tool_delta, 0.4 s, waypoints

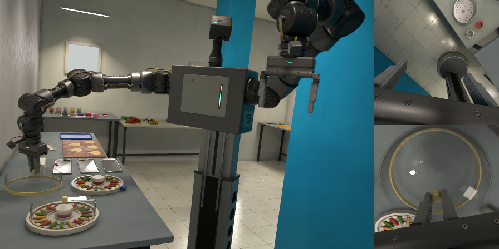R -614 409 1204, 4 99 11, -94 0 35, 19. L 253 23 742, 0 100 0, -87 0 49, 110. Base. Camera 509, 1 13 99, 100 -9 0

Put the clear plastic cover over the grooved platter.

R439450472501500509481 L499499500500500500500 B500500500
